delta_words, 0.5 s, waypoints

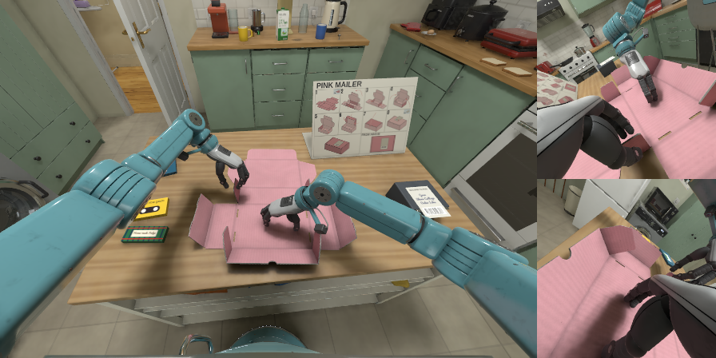R 40 559 300, 4 100 -2, -97 4 26, 76, tips 15 1 125, 21 92 126, 4 92 126. L -118 498 413, 0 97 -24, -100 0 0, 25, tips 16 -27 125, 21 -65 125, 4 -68 125. Base. Head 0 49. Camera 1379, 0 75 66, 100 0 0

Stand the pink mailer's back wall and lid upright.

R left 1 down 8 tipaway 0 open 4t500498500i500502499m499504500 L down 13 tipaway 0 close 17t500490500i500510500m500508500 B500500500
